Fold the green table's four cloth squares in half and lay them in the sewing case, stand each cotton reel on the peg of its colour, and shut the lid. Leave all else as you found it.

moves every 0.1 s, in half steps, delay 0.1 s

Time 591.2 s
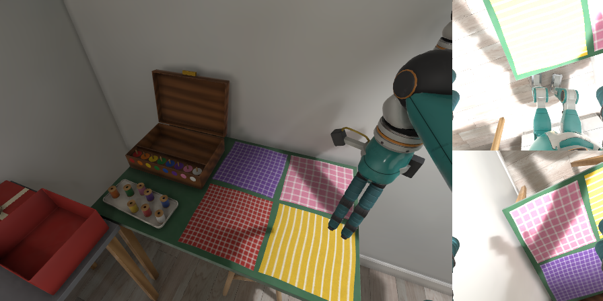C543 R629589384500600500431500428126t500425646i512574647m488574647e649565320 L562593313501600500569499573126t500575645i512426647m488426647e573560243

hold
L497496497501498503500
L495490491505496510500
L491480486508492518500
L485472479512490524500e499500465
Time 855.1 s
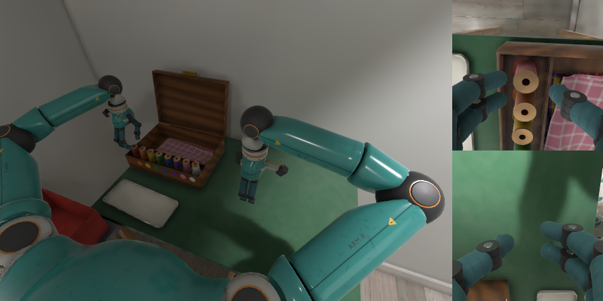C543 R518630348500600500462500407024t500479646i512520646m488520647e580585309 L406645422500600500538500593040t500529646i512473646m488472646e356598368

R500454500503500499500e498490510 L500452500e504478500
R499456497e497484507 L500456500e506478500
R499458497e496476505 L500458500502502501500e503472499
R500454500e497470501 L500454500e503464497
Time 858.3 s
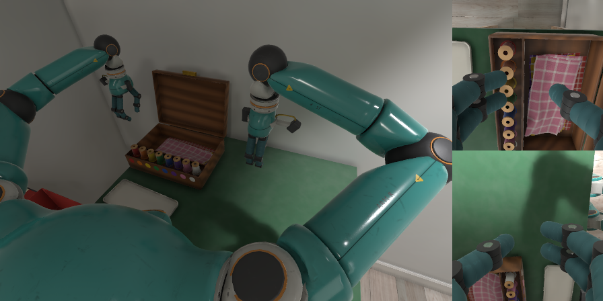C543 R522603355500600500461500408024t500479646i512520646m488520647e580568315 L410618431500600500540500592040t500529646i512473646m488472646e365576374

L520480504508500497500t500505500i500494501m500494501
L532468506512500496500m500495500
L539460509513498494500i500497500
L543456510513498494500
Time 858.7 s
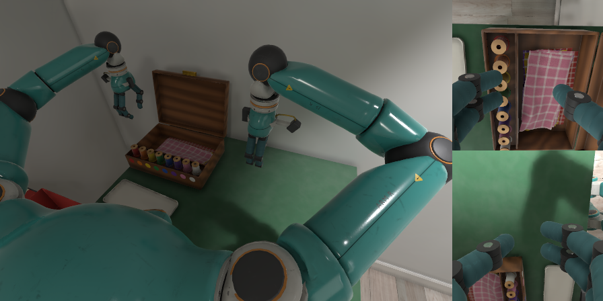C543 R522603355500600500461500408024t500479646i512520646m488520647e580568315 L414614432502600505539494592048t500533646i512468647m488468647e366575375

L541458510516498493500
L543458510517500494500
L543458510516500493500
L543456510516498493500
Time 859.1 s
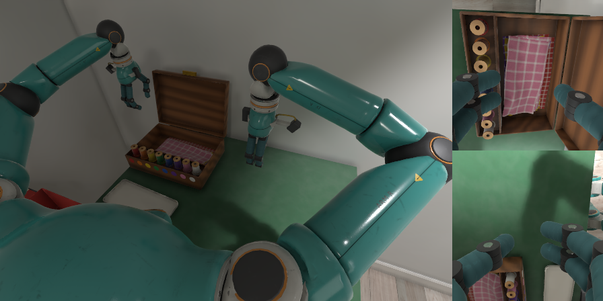C543 R522603356500600500461500408024t500479646i512520646m488520647e580568315 L424605434507598516538482591050t500534646i512467646m488467646e370572376

L542458512515498495500
L545464516515500495500
L545472522513500494500
L545476528513500494500
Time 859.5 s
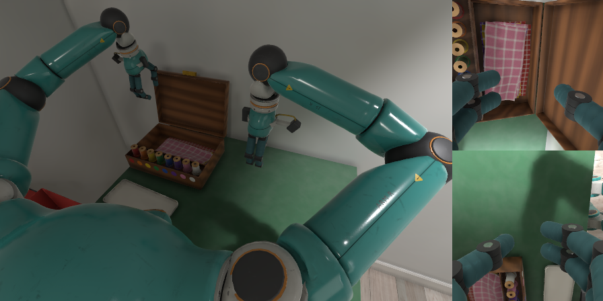C543 R522603355500600500461500408024t500479646i512520646m488520647e580568315 L435595438511595528536470588050t500534646i512467646m488467646e377568378

L541480531513500494500
L527488519508500497500
hold
L500498500503500499500
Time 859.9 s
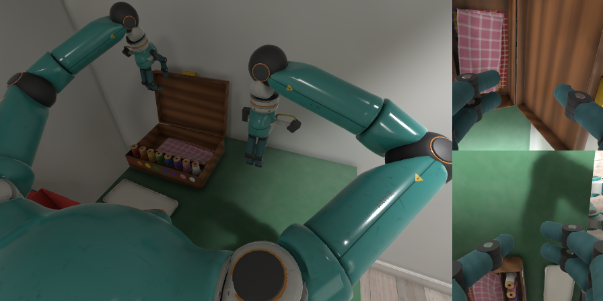C543 R522603356500600500461500408024t500479646i512520646m488520647e580568315 L442592443514593534535463586050t500534646i512467646m488467646e382567379

hold
hold
L520492514505500498500
L539484526510500495500
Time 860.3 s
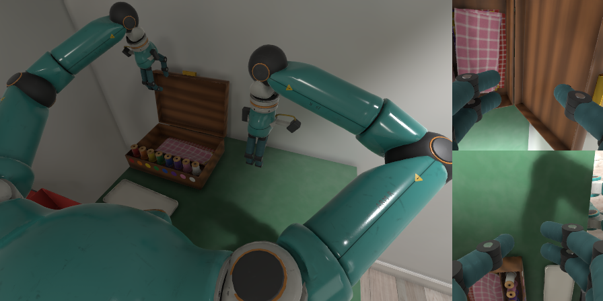C543 R522603356500600500461500408024t500479646i512520646m488520647e580568315 L442592443514592536535461585050t500534646i512467646m488467646e382567379

L548478532513500494500
L545480533513500494500
L537484525510500495500
L527490519508500497500
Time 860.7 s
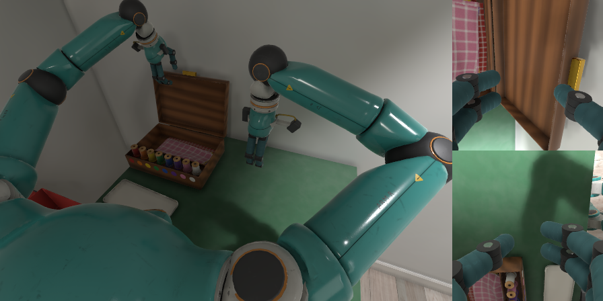C543 R522603356500600500461500408024t500479646i512520646m488520647e580568315 L451588450518589543533454582050t500534646i512467646m488467646e389565380

L513494510
hold
L500498500
hold
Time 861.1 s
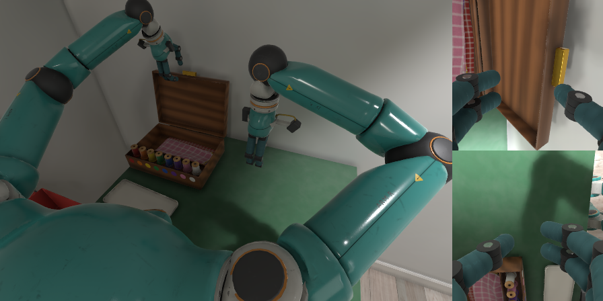C543 R522603356500600500461500408024t500479646i512520646m488520647e580568315 L455586452519587546533450581050t500534646i512467646m488467646e392565380

L499500502
L500504504502500501500
L503506508
L505506509
L505504509
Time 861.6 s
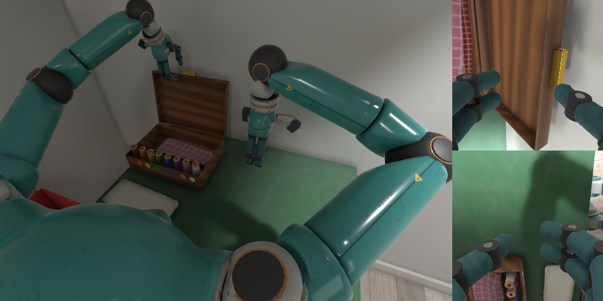C543 R522603356500600500461500408024t500479646i512520646m488520647e580568315 L455587453519587546533450580050t500534646i512467646m488467646e393565380

L505504509
L505504510503500499500
L503506510
L503506510
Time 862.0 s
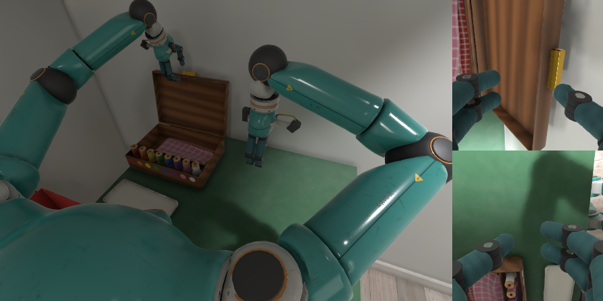C543 R522603356500600500461500408024t500479646i512520646m488520647e580568315 L456588455519586547533449580050t500534646i512467646m488467646e395565381

L505506509
L505504509
L505504509503500499500
L505504510
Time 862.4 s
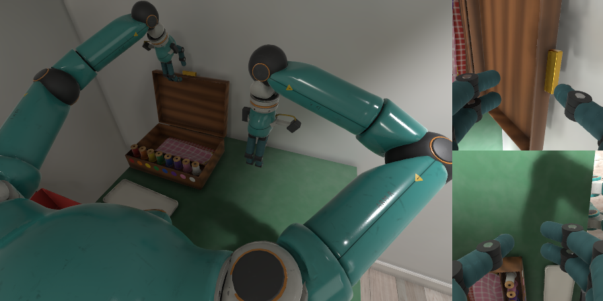C543 R522603356500600500461500408024t500479646i512520646m488520647e580568315 L457589457519586547532449580050t500534646i512467646m488467646e396566381

L503506510
L503506510
L505504509
L505504509
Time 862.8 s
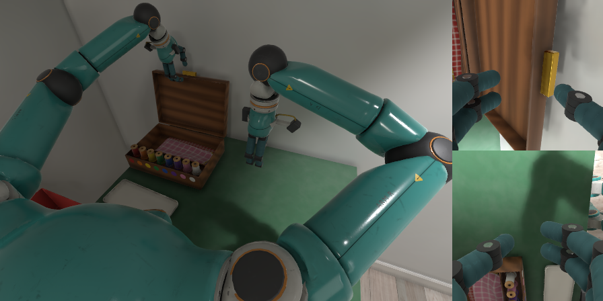C543 R522603356500600500461500408024t500479646i512520646m488520647e580568315 L458591459520585548532448579050t500534646i512467646m488467646e398566381

L505506510502500501500
L505506510
L503506508503500499500
L503504508
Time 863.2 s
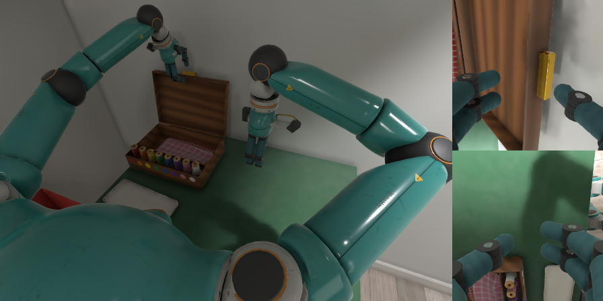C543 R522603356500600500461500408024t500479646i512520646m488520647e580568315 L459591461519585549532448579050t500534646i512467646m488467646e400567381

L503506510
L505506510
L505506509
L505504509
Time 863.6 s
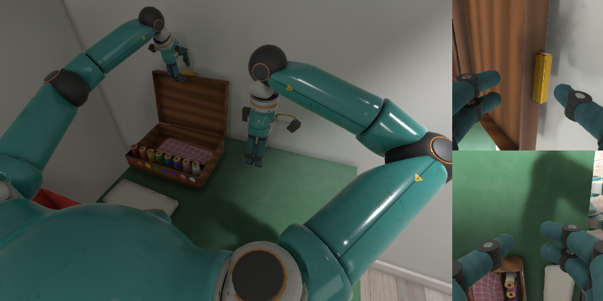C543 R522603356500600500461500408024t500479646i512520646m488520647e580568315 L459593463520585550532447578050t500534646i512467646m488467646e402567381

L505504510503500499500
L505506510
L503508508
L503506508
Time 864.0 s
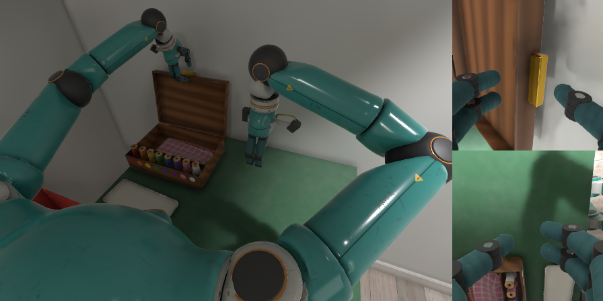C543 R522603356500600500461500408024t500479646i512520646m488520647e580568315 L461594465520584550532446578050t500534646i512467646m488467646e404568381

L503506508
L503506508
L503508508
L503508508
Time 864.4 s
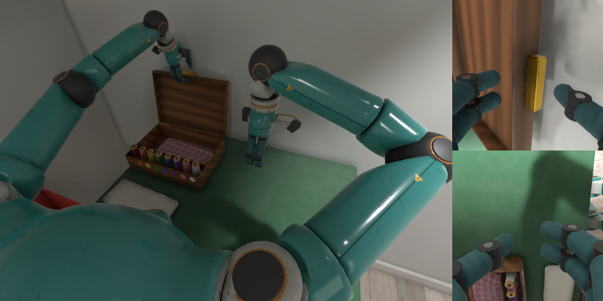C543 R522603356500600500461500408024t500479646i512520646m488520647e580568315 L461595467520584550532446578050t500534646i512467646m488467646e407568381

L502510507
L500510504
L501512503
L500512500
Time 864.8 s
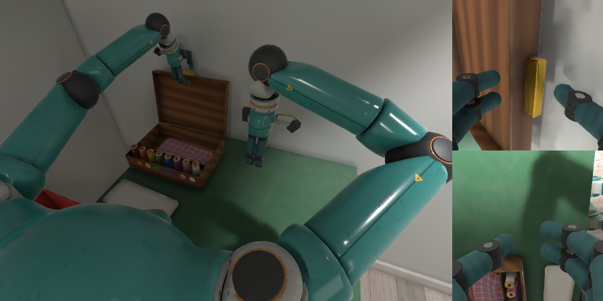C543 R522603356500600500461500408024t500479646i512520646m488520647e580568315 L462598468520584550532446578050t500534646i512467646m488467646e408569381

L500512500
L500510500
L500510500
L498512499
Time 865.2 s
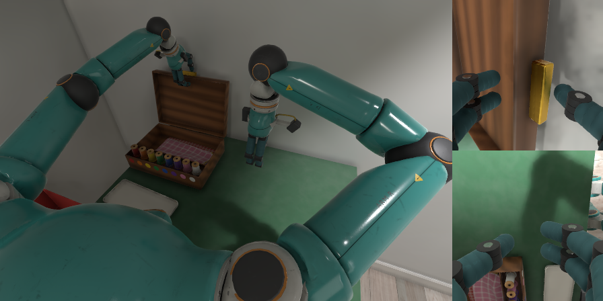C543 R522603356500600500461500408024t500479646i512520646m488520647e580568315 L462600468520584550532446578050t500534646i512467646m488467646e407570381

L498510499
hold
hold
hold
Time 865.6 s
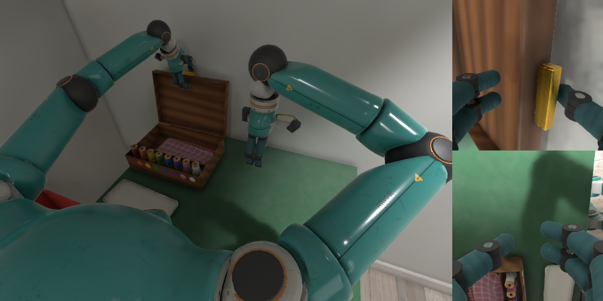C543 R522603356500600500461500408024t500479646i512520646m488520647e580568315 L462601468520584551532446578050t500534646i512467646m488467646e406571382

L501498496
L501498492
L497498490
L495498490
L495498490
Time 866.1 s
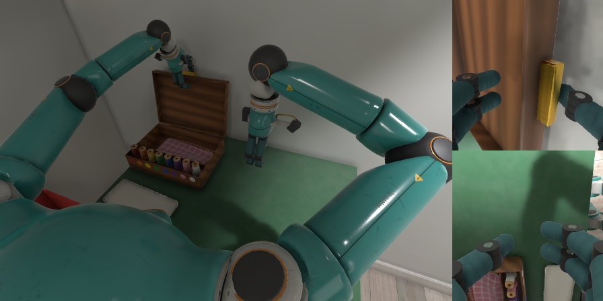C543 R522603356500600500461500408024t500479646i512520646m488520647e580568315 L462601467520584551532446578051t500535646i512467646m488467646e404571382

L495496490497500501500
L495496490
L497496490497500501500
L495498490497500501500
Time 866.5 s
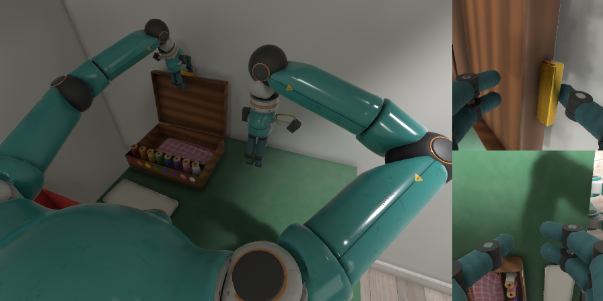C543 R522603356500600500461500408024t500479646i512520646m488520647e580568315 L461600465520585550532447578051t500535646i512467646m488467646e402571382

L495496490497500501500t500499499
L495496490497500501500
L495496490497500501500
L495496490t500499500
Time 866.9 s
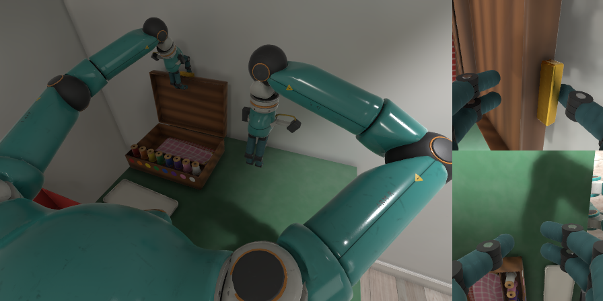C543 R522603356500600500461500408024t500479646i512520646m488520647e580568315 L460600462519586548532448579051t500535645i512467646m488467646e401571382

L497496490497500501500
L495498490
L496498488497500501500
L495498490t500499500
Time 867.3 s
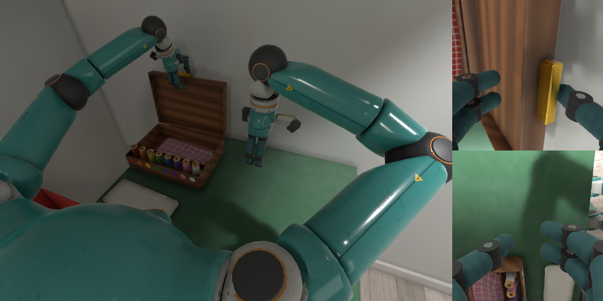C543 R522603356500600500461500408024t500479646i512520646m488520647e580568315 L459599460518586547533450580051t500534645i512467646m488467646e399570382

L495498490497500501500
L495498490496500500500
L495496490
L497496490497500501500
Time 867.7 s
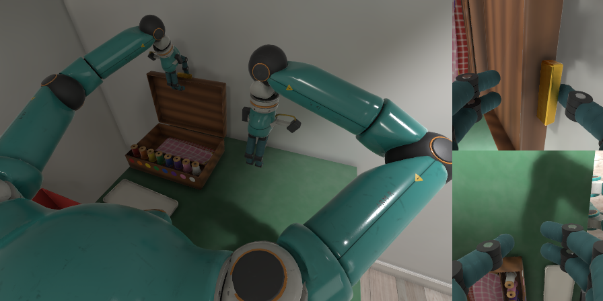C543 R522603356500600500461500408024t500479646i512520646m488520647e580568315 L458599458518588545533452581050t500534645i512467646m488467646e397570381

L497500492
hold
hold
L500500500m500501500
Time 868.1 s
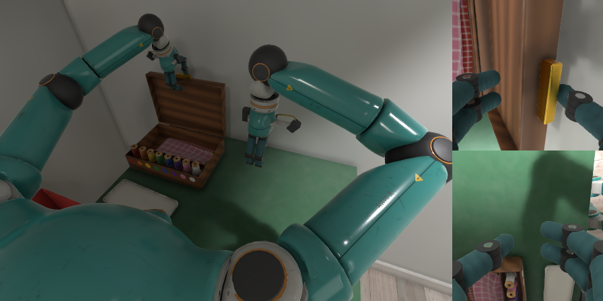C543 R522603356500600500461500408024t500479646i512520646m488520647e580568315 L457598456517588544533453582050t500534645i512467646m488467646e396570381

L499498497t500500501i500505500m500505500
L498496493497500501500t500501500
L497496490495500502500m500505500
L497496490495500502500i500505500m500505500
L495496491495500502500i500505500m500505500
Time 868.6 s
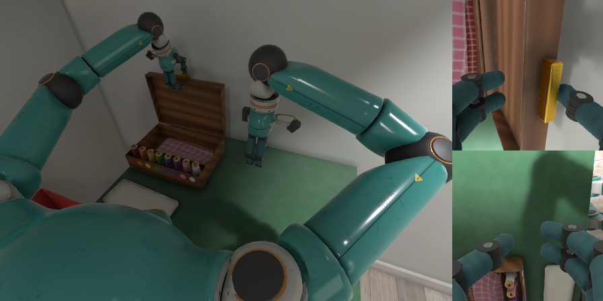C543 R522603356500600500461500408024t500479646i512520646m488520647e580568315 L457598455517589542534455583047t500535645i512471646m488472646e397569381

L495494491496500500500i500501500m500501500
L495494490496500500500t500496500i500501500m500501500
L495496490495500502500t500492499i500502499m500503499
L495496490495500502500t500491499i500504499m500505499
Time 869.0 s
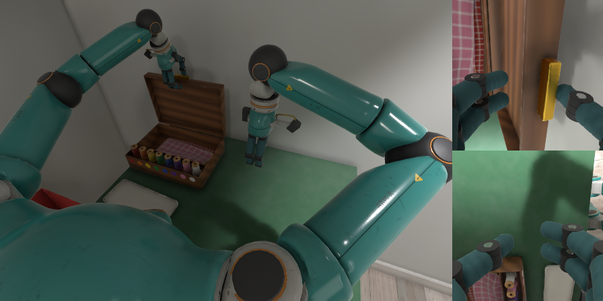C543 R522603356500600500461500408024t500479646i512520646m488520647e580568315 L456597453516591538534458584043t500534645i512474646m488475646e397568381

L497498490495500502500i500504499
L495498490495500502500t500492498i500506499m500506499
L495498490495500502500i500506499m500506499
L495498490495500502500t500494499i500506499m500505499
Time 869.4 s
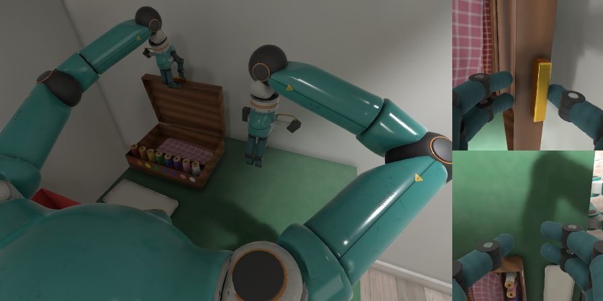C543 R522603356500600500461500408024t500479646i512520646m488520647e580568315 L455596450514593535535462586028t500525644i512479645m488480645e397567381

L495498490495500502500t500497500i500503500m500503500
L495496490496500500500
L495498490496500500500t500499500i500500501m500501500
L495498490m500501500
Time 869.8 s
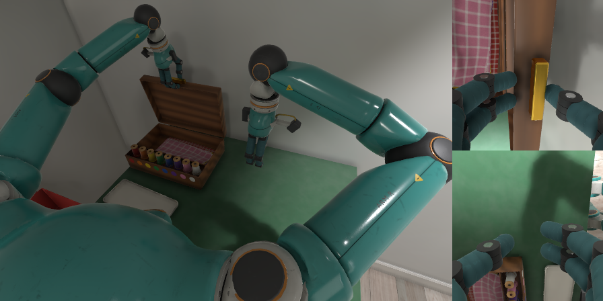C543 R522603356500600500461500408024t500479646i512520646m488520647e580568315 L454596448513594532535466587024t500524644i512482645m488482646e397567381

L497500490497500501500t500501501i500499501
L497500490497500503500m500500501
L495500490497500503500t500501501i500495501m500494501
L495500490
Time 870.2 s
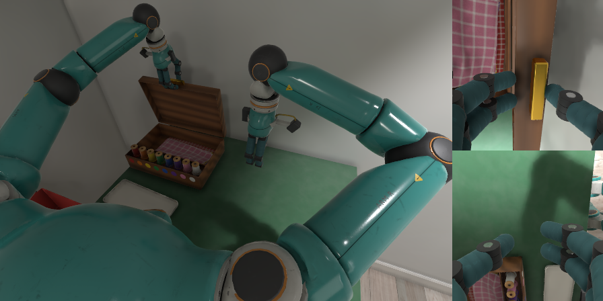C543 R522603356500600500461500408024t500479646i512520646m488520647e580568315 L453596446512595529536468588026t500525645i512481646m488482646e396566381

hold
Li500498500m500497500
L500500500
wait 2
L497502497
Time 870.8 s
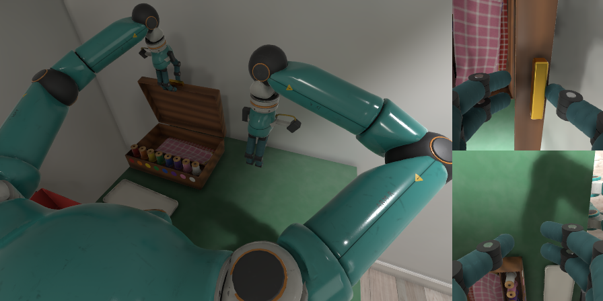C543 R522603356500600500461500408024t500479646i512520646m488520647e580568315 L453596445512595529536469588032t500525645i512477647m488476647e395566381

L497502492503500499500
L495502490
L495502490
L495504490
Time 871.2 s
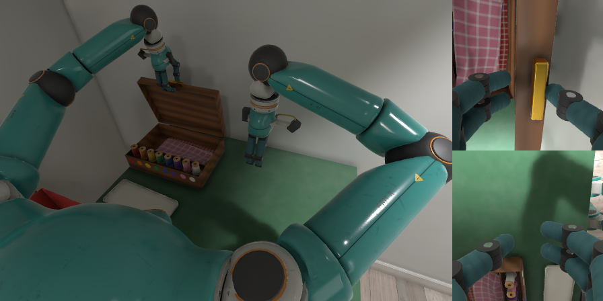C543 R522603356500600500461500408024t500479646i512520646m488520647e580568315 L452596443512595530536467588032t500525645i512476647m488476647e392567381

L495502490503500499500
L496502488
L496502488503500499500
L495504490
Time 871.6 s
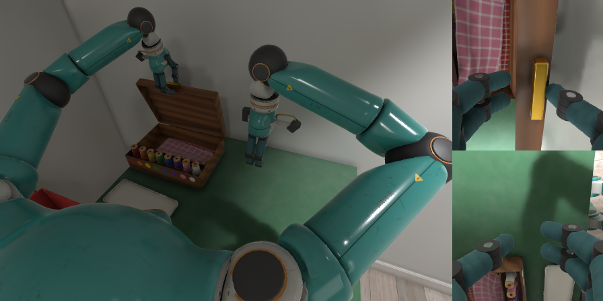C543 R522603356500600500461500408024t500479646i512520646m488520647e580568315 L451596441513594531535466587032t500525645i512476647m488476647e389568380

L495504490
L495502490503500499500
L495502490
L495504490503500499500
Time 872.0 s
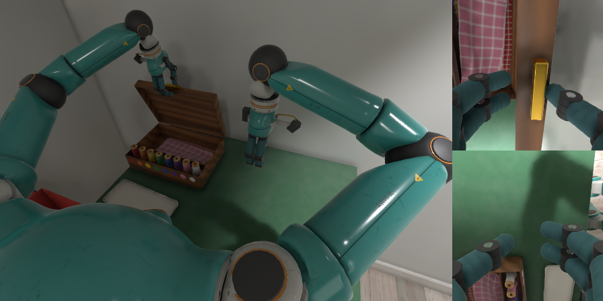C543 R522603356500600500461500408024t500479646i512520646m488520647e580568315 L450597439513594533535465587032t500525645i512476647m488476647e386569380

L495506490503500499500
L495506490503500499500
L495504490503500499500
L497504490503500499500
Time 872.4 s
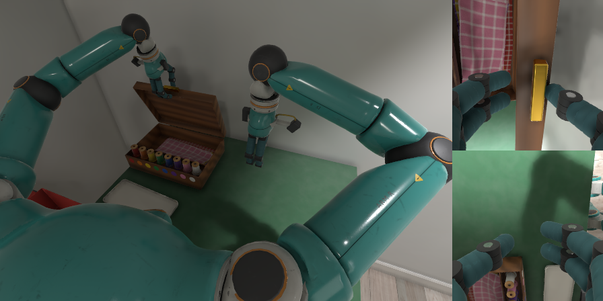C543 R522603356500600500461500408024t500479646i512520646m488520647e580568315 L449598437514593535535463586032t500525645i512476647m488476647e382570379

L497504490503500499500
L495504490503500499500
L495506490503500499500
L495506490503500499500
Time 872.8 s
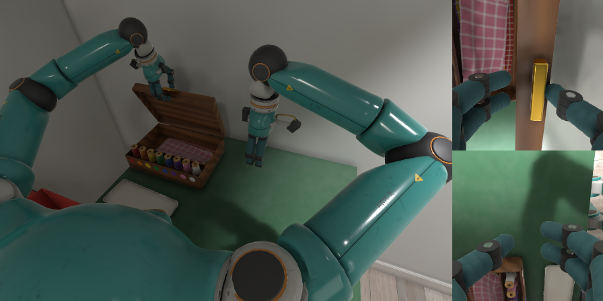C543 R522603356500600500461500408024t500479646i512520646m488520647e580568315 L448599434515592537534460585032t500525645i512476647m488476647e378571379

L495504491503500499500
L495504491503500499500
L497506490503502499500
L497506490503500499500
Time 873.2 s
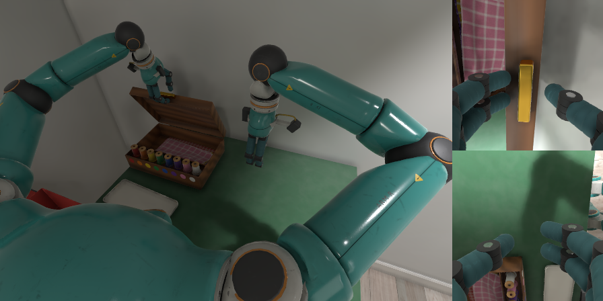C543 R522603356500600500461500408024t500479646i512520646m488520647e580568315 L447600432515591539534458584032t500525645i512476647m488476647e375572378

L495506490503500499500
L495504490503500499500
L495506490503500499500
L495506491503500499500
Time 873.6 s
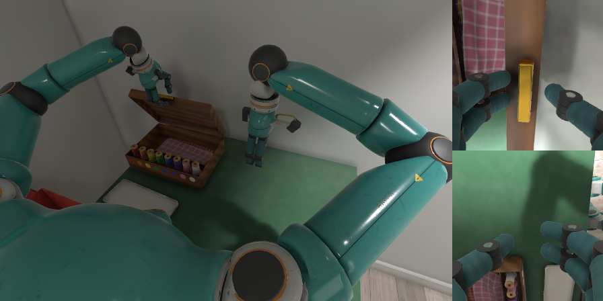C543 R522603356500600500461500408024t500479646i512520646m488520647e580568315 L447601430516590541534456583032t500525645i512476647m488476647e373572377

L497506492503500499500
L497506492503500497500
L497508490503500497500
L497508490503500499500
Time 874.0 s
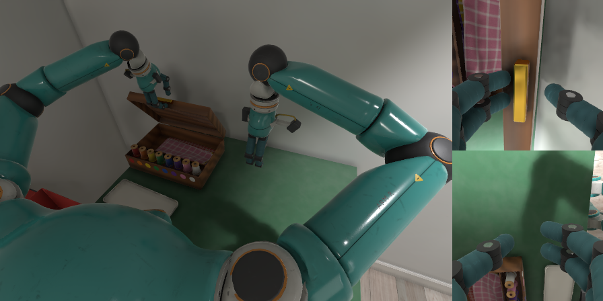C543 R522603355500600500461500408024t500479646i512520646m488520647e580568315 L446602428517589543533454582032t500525645i512476647m488476647e370573376

L497508492503500499500
L497508492504500500500
L497508492
L497508492503500499500
